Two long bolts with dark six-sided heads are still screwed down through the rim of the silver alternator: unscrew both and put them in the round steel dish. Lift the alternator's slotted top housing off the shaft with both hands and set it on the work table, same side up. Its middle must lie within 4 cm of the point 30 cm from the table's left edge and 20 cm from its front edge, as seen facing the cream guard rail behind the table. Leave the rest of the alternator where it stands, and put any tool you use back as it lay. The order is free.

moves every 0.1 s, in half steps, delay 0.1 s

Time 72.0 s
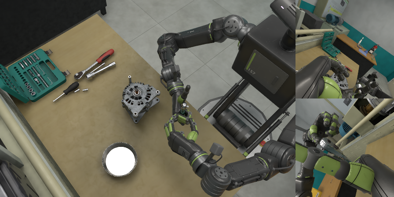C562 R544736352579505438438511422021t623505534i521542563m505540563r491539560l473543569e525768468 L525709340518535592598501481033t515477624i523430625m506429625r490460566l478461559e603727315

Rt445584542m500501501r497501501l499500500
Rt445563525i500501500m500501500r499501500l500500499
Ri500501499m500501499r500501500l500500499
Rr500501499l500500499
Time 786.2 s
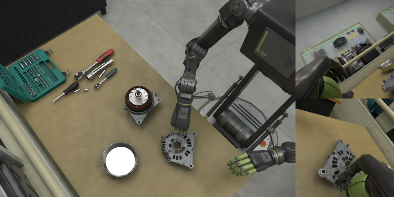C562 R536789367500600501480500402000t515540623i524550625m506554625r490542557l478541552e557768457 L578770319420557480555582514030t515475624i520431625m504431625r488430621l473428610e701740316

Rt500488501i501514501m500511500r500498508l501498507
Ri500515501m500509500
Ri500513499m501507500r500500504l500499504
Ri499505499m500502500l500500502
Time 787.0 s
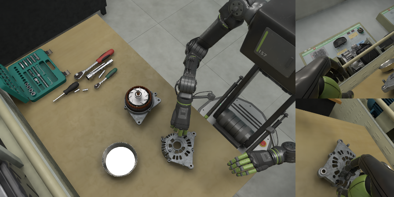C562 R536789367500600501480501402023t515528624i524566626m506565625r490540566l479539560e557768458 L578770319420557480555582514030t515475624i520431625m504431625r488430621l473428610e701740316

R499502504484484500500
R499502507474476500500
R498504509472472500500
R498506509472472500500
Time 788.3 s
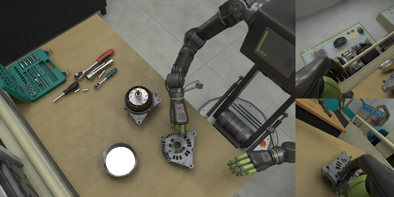C562 R536791367504595470511470405020t515529624i524564626m506564625r490540566l479539560e557766472 L578770319420557480555582514030t515475624i520431625m504431625r488430621l473428610e701740316

Rt500505500i500493499m500495500
Rt500505500i500493499m500495500
Rt500505500i500494500m500495500
Rt500505500m500495500
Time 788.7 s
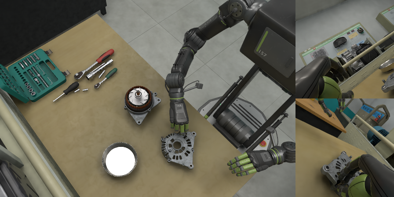C562 R536791367504595470511470405006t515536625i524556626m506558625r490540566l479539560e557766472 L578770319420557480555582514030t515475624i520431625m504431625r488430621l473428610e701740316

Rt500505500i499501500m500495500
Rt500501499i499498499m500499500
Rt500505498i499495499m500499499r500500499l500500499
R500500500t501508497i499492498m500498498r500500497l500500497
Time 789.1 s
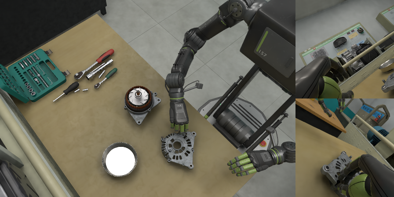C562 R536791367504595470511470405004t515537624i524556626m506556626r490540566l479539560e557766472 L578770319420557480555582514030t515475624i520431625m504431625r488430621l473428610e701740316

Ri499493498m500497498l501500497
Rt501508497m500496498r500500497
Rr500500497l501501498
Rt501508498l501500498
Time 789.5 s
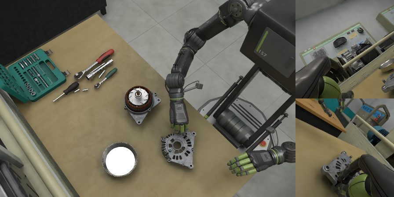C562 R536791367504595470511470405000t516541623i524552625m506554624r490540562l479540556e557766472 L578770319420557480555582514030t515475624i520431625m504431625r488430621l473428610e701740316

Rr500500497l500500498
Ri499497499l500500498
Rt500506498r500501497l500500498
R500496500i499496499m500497499l500501498
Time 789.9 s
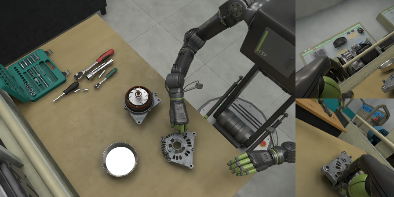C562 R536791367504595470511470405000t515542623i524552625m506554624r490540559l479540553e557766472 L578770319420557480555582514030t515475624i520431625m504431625r488430621l473428610e701740316

Rt501507498r500501498l500501498
Rr500501498
Rl500501499
Rt501507497i499496498m499496498r500501499
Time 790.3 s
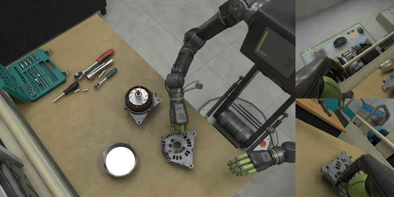C562 R536791367504595470511470405000t515542623i524551625m506554625r490542557l478541551e556766472 L578770319420557480555582514030t515475624i520431625m504431625r488430621l473428610e701740316

Rt501508497r500501499
R502494501
R502490501i499497499
R499486502e503502497
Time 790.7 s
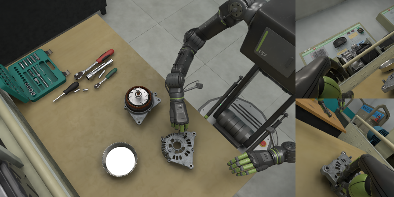C562 R536790367504595470511470405000t515545622i524549624m505554625r490542556l478541551e556766472 L578770319420557480555582514030t515475624i520431625m504431625r488430621l473428610e701740316

R499484502t501504499i499498500
R502482501t501502500i499499500m501497499
R500482500
R500488500
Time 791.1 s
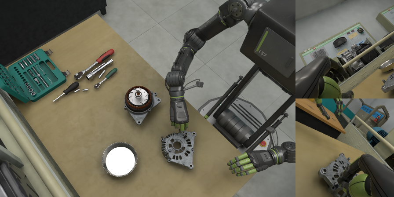C562 R536787367504595470511470405000t514545623i523549625m506553624r490542556l478541551e556766471 L578770319420557480555582514030t515475624i520431625m504431625r488430621l473428610e701740316

Rt501503499i500498499
Rm499498499
hold
hold
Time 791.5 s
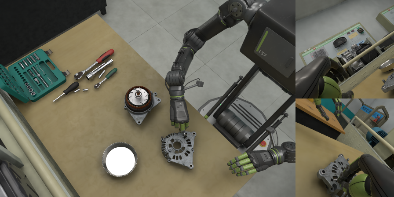C562 R536786367504595470511470405000t514545623i524549624m506552624r490542556l478541551e556766471 L578770319420557480555582514030t515475624i520431625m504431625r488430621l473428610e701740316

Rt501501500i499499500m500499500r499500500
Rt501500500r500500502l501500501
Rl501499502
Rr500500502
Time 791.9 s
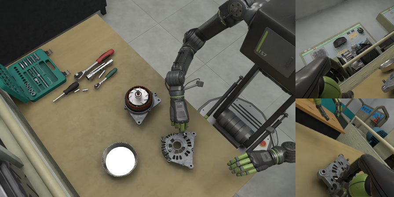C562 R536786367504595470511470405000t514544623i523550625m506552624r490542557l479541552e556766471 L578770319420557480555582514030t515475624i520431625m504431625r488430621l473428610e701740316

hold
Rt502503499i500497499
Rt502504499i499497499m500498499
Rt502503499r500500499
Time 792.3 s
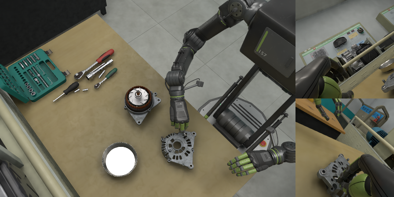C562 R536786367504595470511470405000t514544623i524550625m506552624r490542558l479541553e556766471 L578770319420557480555582514030t515475624i520431625m504431625r488430621l473428610e701740316

Rt501501500i499498500m500499500r500499500
hold
R500486500r500500501
R500468500t501503499m500498499
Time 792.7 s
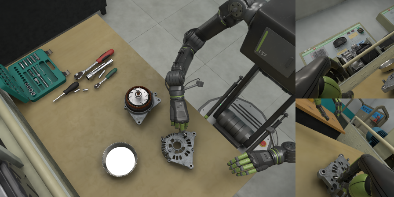C562 R536786367504595470511470405000t514543623i523550626m506552625r490541559l479540553e555765471 L578770319420557480555582514030t515475624i520431625m504431625r488430621l473428610e701740316

R496458499
R491456498
R472462490500506500500t502504499
R447470480498514499500i499497499r500500499
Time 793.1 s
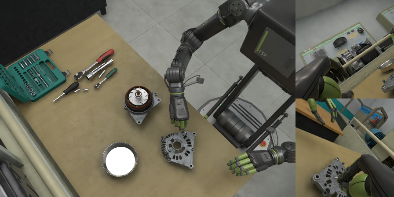C562 R533777366503595470509470405000t514544623i523550626m506552625r490542559l479540553e551764468 L578770319420557480555582514030t515475624i520431625m504431625r488430621l473428610e701740316

R425478472497522500500m500498499
R410482468497526500500
R405486464497526500500t502505498i499496498m500497499l500501499
R405488464496526502500t502507498i499495498r500501498
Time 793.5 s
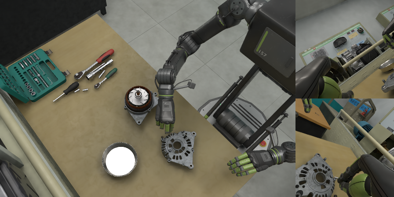C562 R515774359498595469493469405000t514544623i523550625m506552625r490542558l479541553e546761459 L578770319420557480556582514030t515475624i520431625m504431625r488430621l473428610e701740316

R407490465496528502500t502508497m500496498l500501499
R407496465499530502500t502509497m500495498l500501499
R407502463499530502500i498494498
R407506463497532503500l500500499
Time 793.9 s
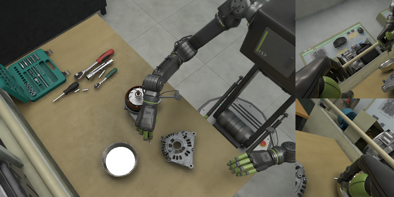C562 R494773350492595469473467409000t514545623i524550625m506552625r490543557l478542551e542757447 L578770319421557480556582514030t515475624i520431625m504431625r488430621l473428610e701740316

R410508465497532503500r499501499
R414510466497530503500t502509497
R429520473499522502500
R450534482
